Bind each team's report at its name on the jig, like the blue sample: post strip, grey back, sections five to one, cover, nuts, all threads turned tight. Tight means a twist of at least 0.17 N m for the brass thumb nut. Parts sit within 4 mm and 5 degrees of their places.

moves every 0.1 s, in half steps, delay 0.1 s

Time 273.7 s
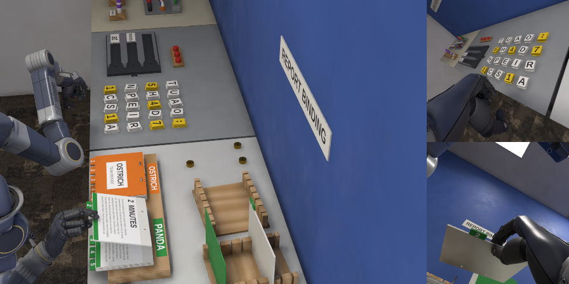C535 R422788567593496536496400500000t514540624i523554625m507554625r490543556l478542551e373797472 L388785702500600500456500410017t517476606i517430607m506456574r490460566l478460559e393779622

R501502497499502498500
R500498496
hold
R501502497504502498500t503521491m500489494
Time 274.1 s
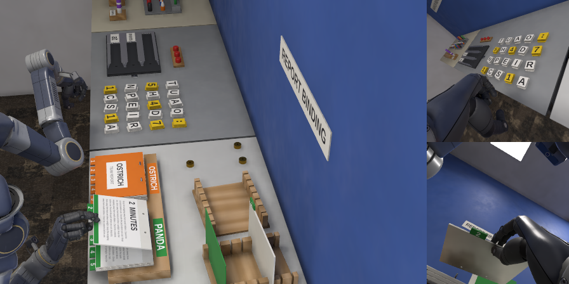C535 R423789567593495536494400500000t515540624i523554625m505554625r490543556l478542551e374797473 L387785702500600500456500410017t517476606i517430607m506456574r490460566l478460559e393779622

R501510497506502499500
R500516500508502498500
R500518500510502497500
R501514497508502498500
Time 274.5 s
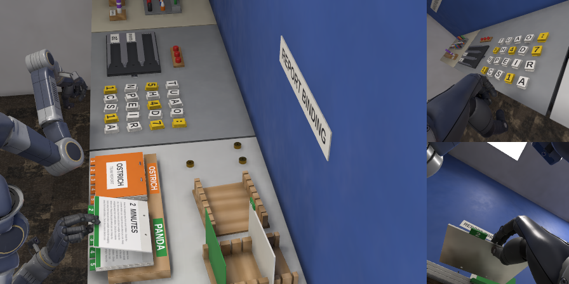C535 R423791567594493534494400496000t515540624i523554625m507554625r490543556l478542551e377798475 L388785702500600500456500410017t517476606i517430607m506456574r490460566l478460559e393779622

R499510498
R499508498
R498508496
R498508496e495500504
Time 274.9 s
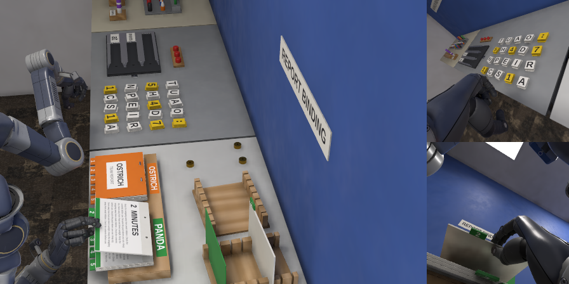C535 R423794567594491533493400493000t515540624i523554625m507554625r490543556l478542551e379800478 L388785702500600500456500410017t517476606i517430607m506456574r490460566l478460559e393779622

R498506496
R500504496
R500504500
R498508501
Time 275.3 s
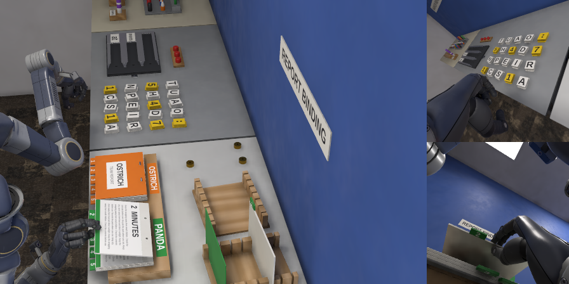C535 R423796567594491533493400493000t515540624i523554625m507554625r490543556l478542551e379799478 L387785702500600500456500410017t517476606i517430607m506456574r490460566l478460559e393779622

R499514498
R500514496
hold
hold
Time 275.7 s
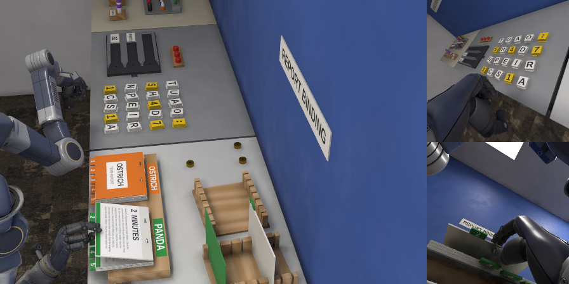C535 R423799567594491533493400493000t515540624i523554625m507554625r490543556l478542551e380800480 L388785702500600500456500410017t517476606i517430607m506456574r490460566l478460559e393779622

hold
R499500498
Re512502503
hold
Rt503518493i498489496e514502502
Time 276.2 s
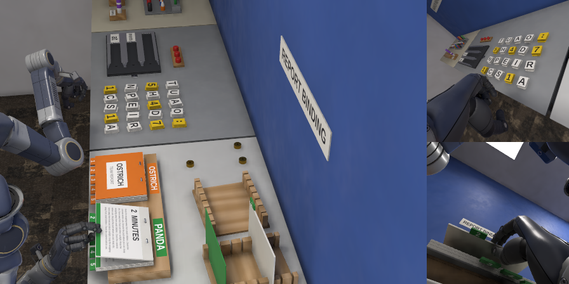C535 R423799567594491533493400493000t515540624i523554625m507554625r490543556l478542551e381800480 L387785702500600500456500410017t517476606i517430607m506456574r490460566l478460559e393779622

Rt501508497i499495498m499495497
R496498497t500499500i500501500m500501500
R494498496t500499500i499502500m500502500
R491498495t500498500i500503500m500503500
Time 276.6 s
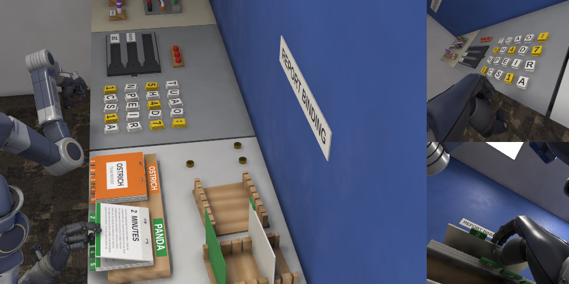C535 R423799567594491533493400493002t515538624i524555625m506555625r490543556l478542551e383800480 L388785702500600500456500410017t517476606i517430607m506456574r490460566l478460559e392779622

R487502495t500497500i500504500m500504500
R482504495501500502500
R476504496500500504500t500498499
R471504494500500509500
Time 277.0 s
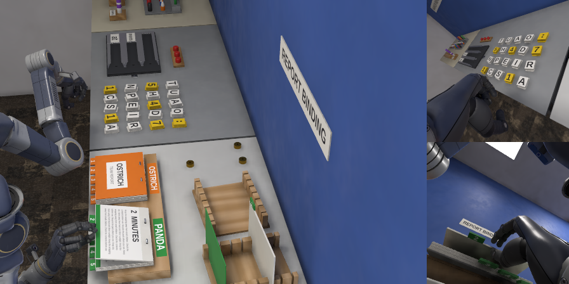C535 R420799566594492533494400493010t514534624i524559625m506559625r490543556l478542551e383800480 L387785702500600500456500410017t517476606i517430607m506456574r490460566l478460559e392779622

R463500492499500512500
R457498490497500512500m500501500r500499502l500499502
R466492494501504520500t500500501r500499504
R483486497503510530500t500499501r500497505l501498506
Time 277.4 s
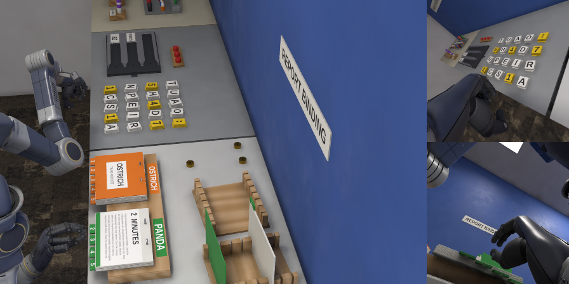C535 R412800565594501533504400494010t514534623i524559625m507560625r490542557l478542552e384800479 L387785702500600500456500410017t517476606i517430607m506456574r490460566l478460559e392779622

R507476501504514540500i500501500r500499506l500499503
R526466503507514550500l501497504
R548458503510512553500r500500504l501499503
R571452503509510551500r500500502
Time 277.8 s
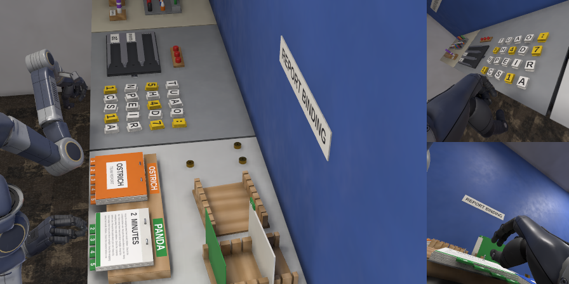C535 R415795566592531525535407488012t514534624i524560625m507560625r490540563l478539557e388801483 L388785702500600500456500410017t517476606i517430607m506456574r490460566l478460559e392779622

R589450501509508547500r500500502
R599452498509506542500l500500501
R605454496509502536500r500500501l500500501
R607456492509500531500
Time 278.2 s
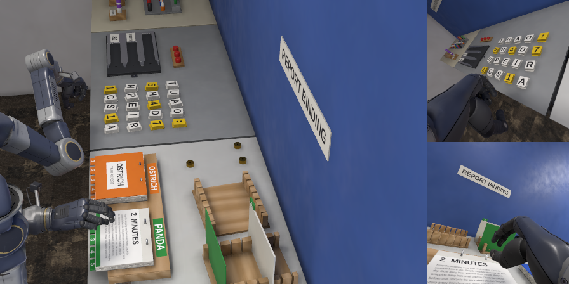C535 R434786566577560523564426480012t514534624i524560625m507560625r490540566l479539559e389802486 L388785702500600500456500410017t517476606i517430607m506456574r490460566l478460559e392779622

R611458490510498529500
R614460487509496527500
R615464484506496526500
R615466484505496524500
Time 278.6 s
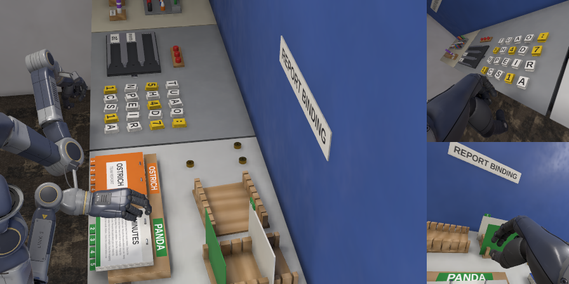C535 R458778565561574528579443477012t514534624i524560625m507560625r490540566l479539559e395802491 L388785702500600500456500410017t517476606i517430607m506456574r490460566l478460559e392779622

R616468482505494524500
R617470479504492522500
R617472474504490522500
R617474472504488522500
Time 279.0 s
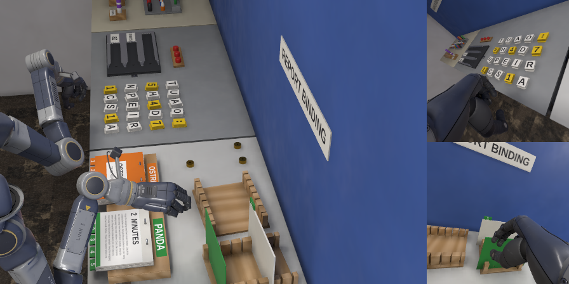C535 R482771562545582534589459481012t514534624i524560625m507560625r490540566l479539559e411799499 L388785702500600500456500410017t517476606i517430607m506456574r490460566l478460559e392779622

R619478471502488521500
R618482469500486522500
R618486469500482522500
R619492466498478523500
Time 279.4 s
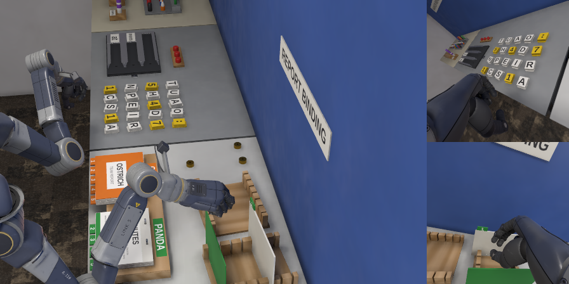C535 R507767557526588539596475491012t514534624i524560625m507560625r490540566l479539559e431790501 L388785702500600500456500410017t517476606i517430607m506456574r490460566l478460559e392779622

R610502466494474525500
R595512467493468526500
R568518476491470522500
R537520484490476516500
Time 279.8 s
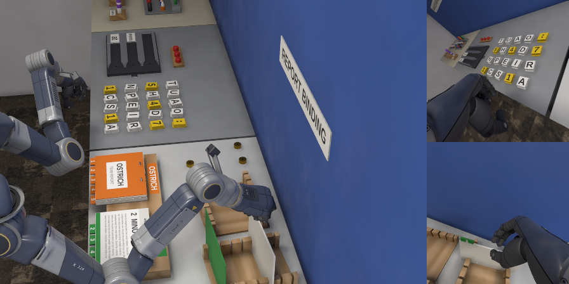C535 R528768551501593538599493514012t514534624i524560625m507560625r490540566l479539559e448776500 L388785702500600500456500410017t517476606i517430607m506456574r490460566l478460559e392779622

R512516492494484510500
R502508495
hold
hold
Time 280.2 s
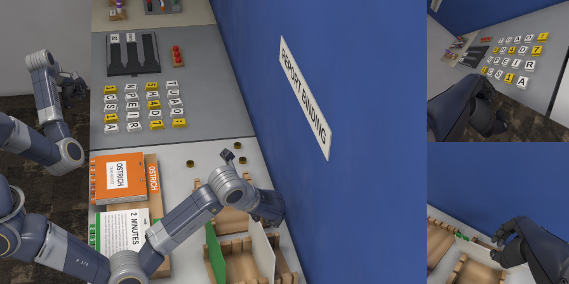C535 R531770550492594534597500524012t514534624i524560625m507560625r490540566l479539559e453769499 L388785702500600500456500410017t517476606i517430607m506456574r490460566l478460559e392779622

hold
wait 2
R498502501
hold
hold
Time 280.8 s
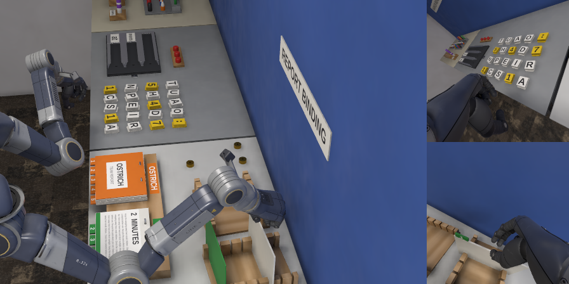C535 R531771550492594534597500523012t514534624i524560625m507560625r490540566l479539559e452770499 L388785702500600500456500410017t517476606i517430607m506456574r490460566l478460559e392779622

hold
R497512499
R496526502497500499500
R497532504
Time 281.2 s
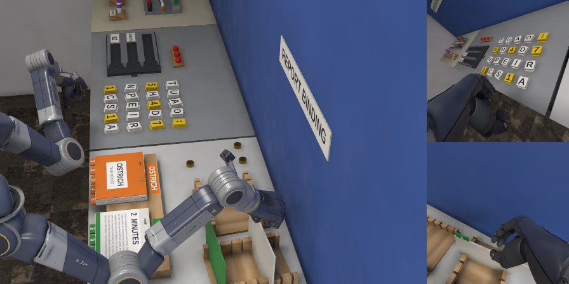C535 R531772550492594534597500523012t514534624i524560625m507560625r490540566l479539559e452770499 L388785702500600500456500410017t517476606i517430607m506456574r490460566l478460559e392779622

R499532503
R497528499
R497522499
R499514498
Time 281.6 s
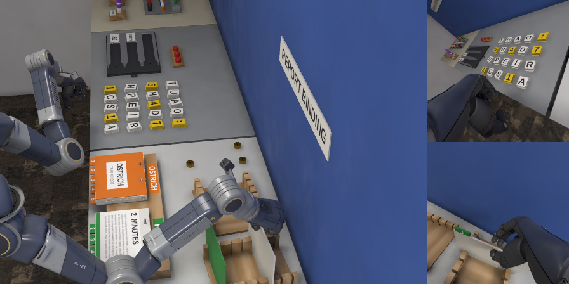C535 R531779551492594533597500524012t514534624i524560625m507560625r490540566l479539559e450773499 L388785702500600500456500410017t517476606i517430607m506456574r490460566l478460559e392779622

R499508498
hold
hold
hold
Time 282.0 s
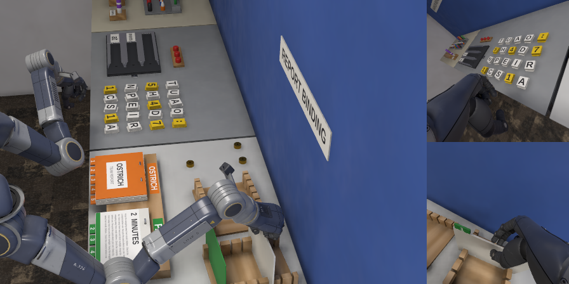C535 R531782551492594532597500524012t514534624i524560625m507560625r490540566l479539559e449775499 L388785702500600500456500410017t517476606i517430607m506456574r490460566l478460559e392779622

hold
hold
R496496497
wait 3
Rt501505500i500495500m500495500
hold
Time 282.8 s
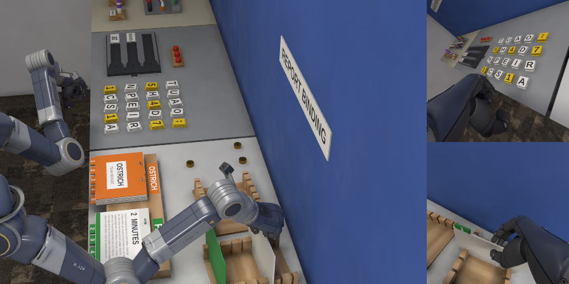C535 R530781550492594532597500523012t514534624i524560625m507560625r490540566l479539559e449775499 L388785702500600500456500410017t517476606i517430607m506456574r490460566l478460559e392779622

Ri500494500m500494500
Rt500504500i500494500m500494500
Rt500502500i500495500m500495500
Rt501508497i499496498m499496498r500500499l500500499
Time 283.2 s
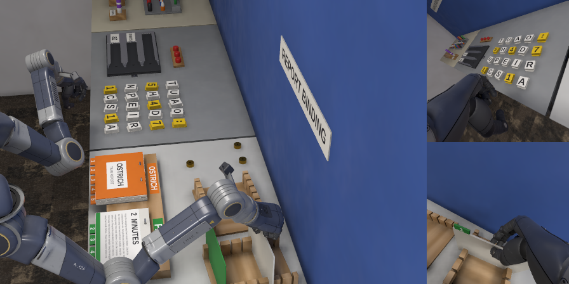C535 R530781550492594533597500523002t515538625i524555626m507555626r490540566l479539559e449775499 L388785702500600500456500410017t517476606i517430607m506456574r490460566l478460559e392779622

Rt502518492i498493496m499494495r500500497l500500498
Rt503525489i497490495m499490493l501500497
Rt503523490r500500497
Ri497489495r500500497l501501497
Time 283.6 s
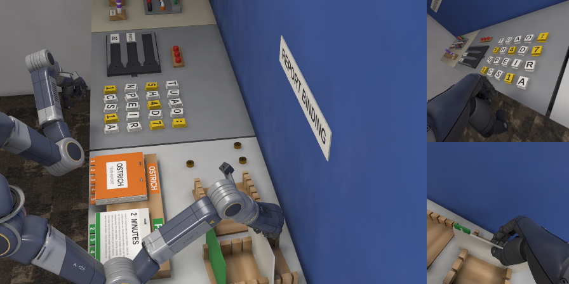C535 R530781550492594532597500523000t515540624i524554625m507554625r490540563l479539557e449775499 L388785702500600500456500410017t517476606i517430607m506456574r490460566l478460559e392779622

Rr500500497
Rr500500497l500500498
R499494498r500500497l500500498
R499488498
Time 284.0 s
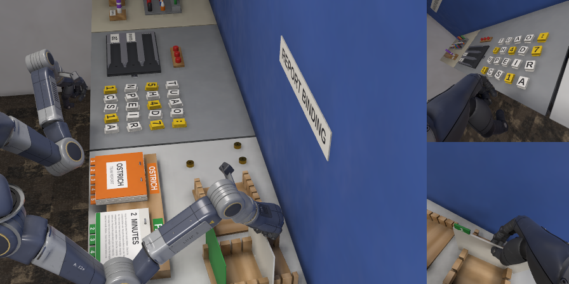C535 R530781550492594532597500523000t515540624i523553625m507554625r490540560l479540554e449775499 L388785702500600500456500410017t517476606i517430607m506456574r490460566l478460559e392779622

R497480499
R497470499r500501498l500501498
R497456499
R497446499e523470498
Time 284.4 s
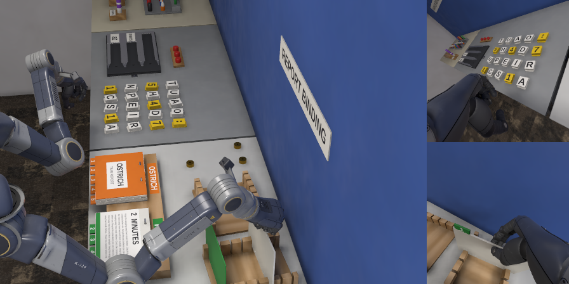C535 R530777550492594532597500523000t515540624i523553625m507554625r490541558l479540552e450773499 L388785702500600500456500410017t517476606i517430607m506456574r490460566l478460559e392779622

R497434499r499501499l500501499
R498424496
R497414499
R497408499r500502499
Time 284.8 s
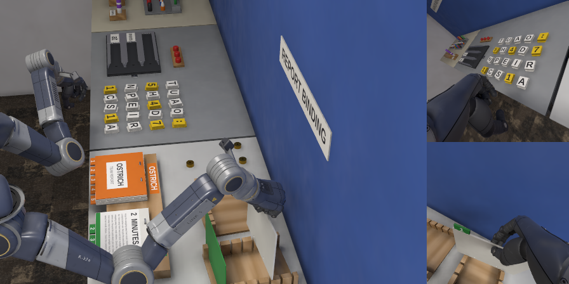C535 R530762550493594533597500523000t515540624i523553625m507554625r490542557l478541551e455766500 L388785702500600500456500410017t517476606i517430607m506456574r490460566l478460559e392779622

R490416498505506491500
R476434501509516473500
R451452504512522461500
R421458512513522454500
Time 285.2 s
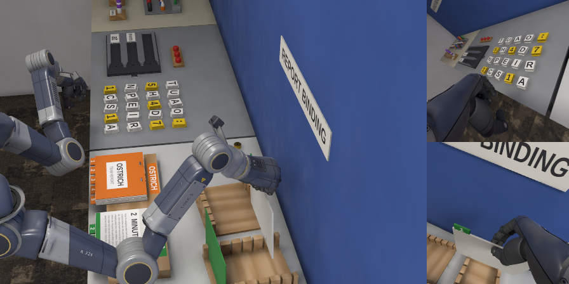C535 R528745551508593537598486515000t515540624i523553625m507554625r490543556l478541551e458761501 L388785702500600500456500410017t517476606i517430607m506456574r490460566l478460559e392779622

R399466516511522455500
R385478520508518458500
R381492520503514461500
R379504521500512464500e434562501
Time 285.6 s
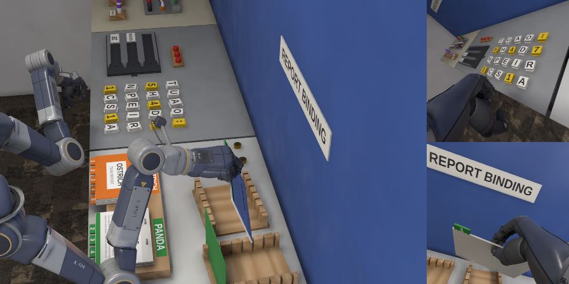C535 R507739555543581539589454499000t515540623i523554625m507554625r490543556l478541551e447777501 L387785702500600500456500410017t517476606i517430607m506456574r490460566l478460559e392779622

R377516522501510466500e426560498
R378524519499508467500e414562493
R380534518498506468500e399562485
R382540518499506470500e381558471
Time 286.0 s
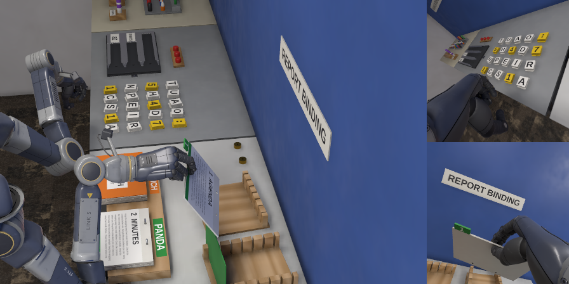C535 R482742559565567536573432492000t515540623i523554625m507554625r490543556l478541551e430791501 L388785702500600500456500410017t517476606i517430607m506456574r490460566l478460559e392779622

R385548516499504470500e364550457
R392552517497502470500e344538445
R401554515498500472500e330518438
R407554514496498473500e336494433
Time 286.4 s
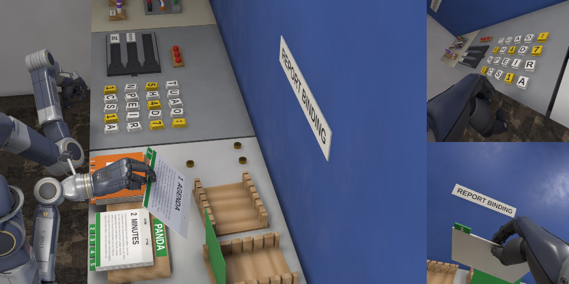C535 R458751563579551533556418491000t515541623i523554625m507554625r490543556l478541551e401801493 L387785702500600500456500410017t517476606i517430607m506456574r490460566l478460559e393779622

R411562514496496473500e366476430
R411572514496496469500
R410580512495494467500
R414586511495490462500
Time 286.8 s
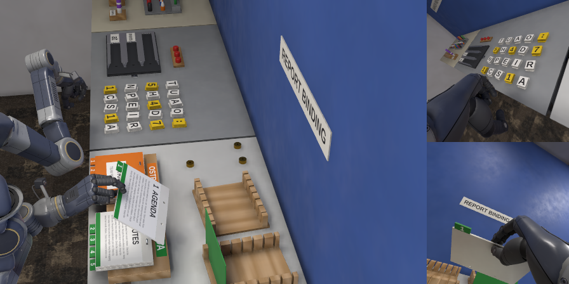C535 R439765566588533534537407494000t515541623i523554625m507554625r490543556l478541551e372798478 L387785702500600500456500410017t517476606i517430607m506456574r490460566l478460559e393779622

R422592509496488460500t502520491m498488494
R439594507498486454500
R460586504499486456500
R482566500498486463500
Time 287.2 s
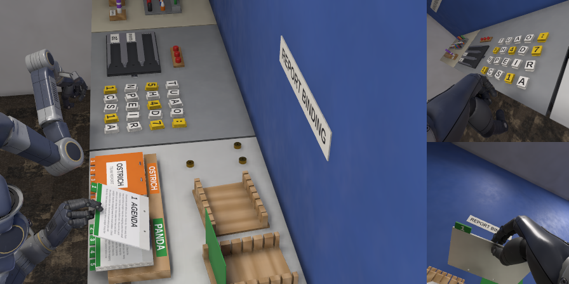C535 R424783568590506542507400498000t515541623i523555625m507554625r490543556l478541551e371795469 L387785702500600500456500410017t517476606i517430607m506456574r490460566l478460559e393779622

R497542499498490474500
R502518499500494487500
R501504497
hold
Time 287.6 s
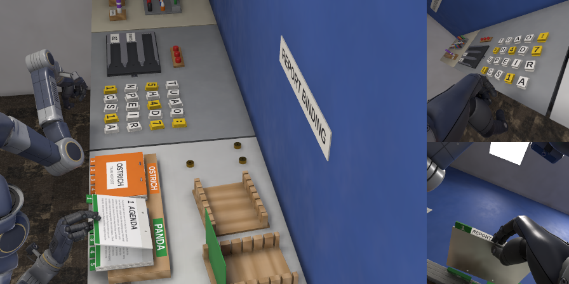C535 R423790569587492548491400499000t515541623i523555625m507554625r490543556l478541551e375797470 L388785702500600500456500410017t517476606i517430607m506456574r490460566l478460559e393779622

hold
hold
hold
R501498497500502500500
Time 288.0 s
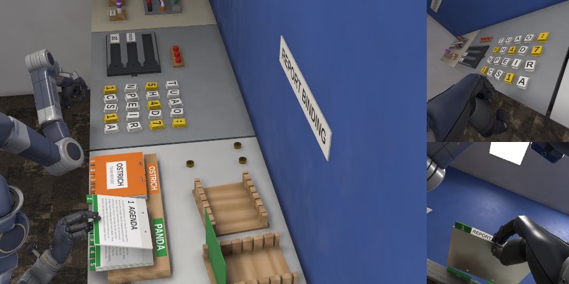C535 R423790569587492548491400499000t515541623i523555625m507554625r490543556l478541551e374796470 L387785702500600500456500410017t517476606i517430607m506456574r490460566l478460559e393779622

hold
hold
R499508498503502496500
R499516498506504495500
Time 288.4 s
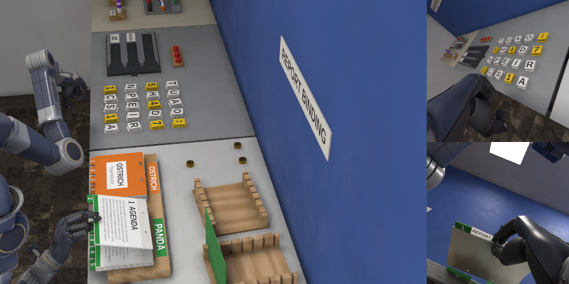C535 R423790569588492547491400499000t515541623i523555625m507554625r490543556l478541551e374797470 L388785702500600500456500410017t517476606i517430607m506456574r490460566l478460559e393779622

R499518498509504496500t501519492
R499516498509504496500
R499512498
R499508498
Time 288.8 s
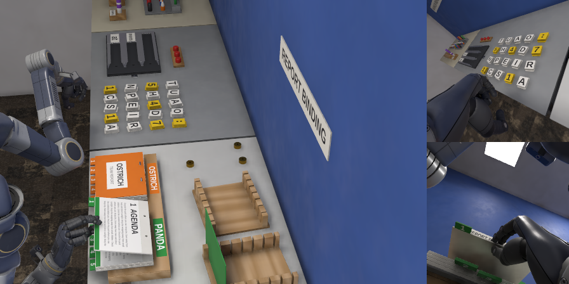C535 R423794569589486544488401494000t515541623i523555625m507554625r490543556l478541551e378799475 L388785702500600500456500410017t517476606i517430607m506456574r490460566l478460559e393779622

R499508498
R499508498
R500506496
R500506496
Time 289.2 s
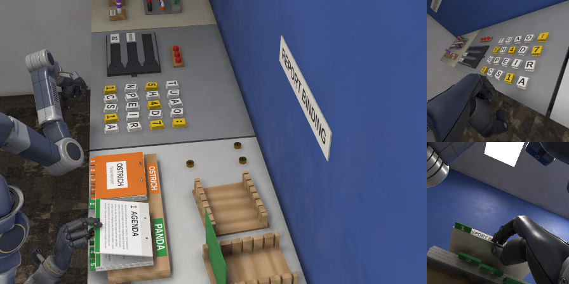C535 R423796569589486544488401494000t515541623i523555625m507554625r490543556l478541551e379799476 L387785702500600500456500410017t517476606i517430607m506456574r490460566l478460559e393779622

R499506498
R498504501
R498504501
R499506498
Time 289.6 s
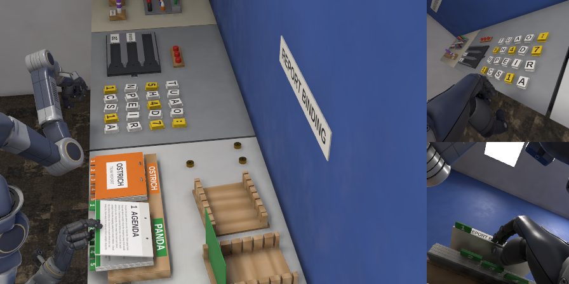C535 R423797569589486544488401493000t515541623i523555625m507554625r490543556l478541551e380799477 L387785702500600500456500410017t517476606i517430607m506456574r490460566l478460559e393779622

R500504496
hold
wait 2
R499500498
R498500501t501518493m499487493
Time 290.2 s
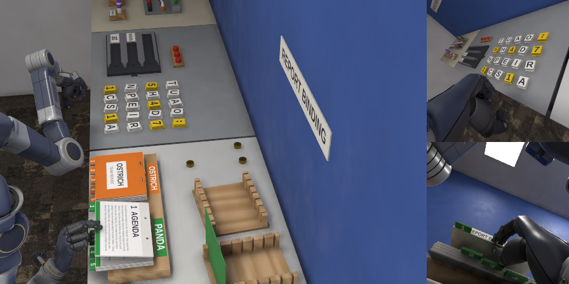C535 R423798569589486544488401494000t515541623i523555625m507554625r490543556l478541551e380799477 L387785702500600500456500410017t517476606i517430607m506456574r490460566l478460559e393779622

R497498499
hold
R498498496
R500500496
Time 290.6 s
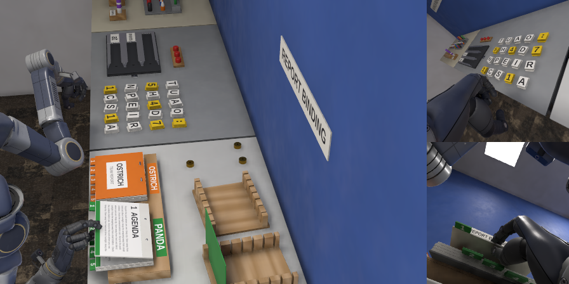C535 R423798569589486544488401494000t516540624i523554625m509553625r490543556l478541551e380799477 L388785702500600500456500410017t517476606i517430607m506456574r490460566l478460559e393779622

hold
R501498497t501520492m496487492
R500498500
hold
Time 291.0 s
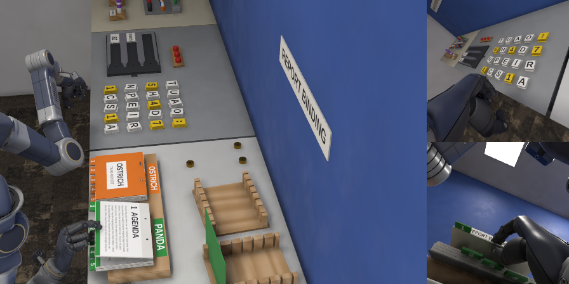C535 R423798569589486544488401494000t516540624i523554625m509553625r490543556l478541551e380799477 L387785702500600500456500410017t517476606i517430607m506456574r490460566l478460559e393779622

R499500498
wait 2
R498498496t500510496i499494498m497493496
R496498497t500500499i500499500m500499500
Rt500498500i500502500m501501500
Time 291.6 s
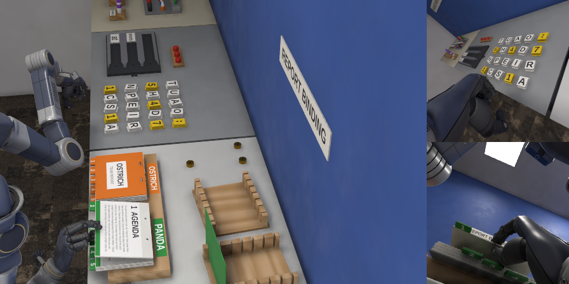C535 R423798569589486544488401494000t516540624i524554625m509553625r490543556l478541551e380799477 L388785702500600500456500410017t517476606i517430607m506456574r490460566l478460559e393779622

Rt500498500i500503500m501503500
Rt500497500i500504500m501504499
Ri500504500
Rt500498500m501503500
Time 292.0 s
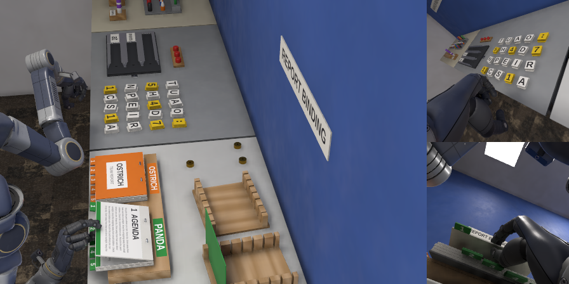C535 R423798569589486544488401494005t516536624i524557626m509556625r490543556l478541551e380799477 L388785702500600500456500410017t517476606i517430607m506456574r490460566l478460559e393779622

Rt500499500m500501500
R496500497
R494500496
R489500496
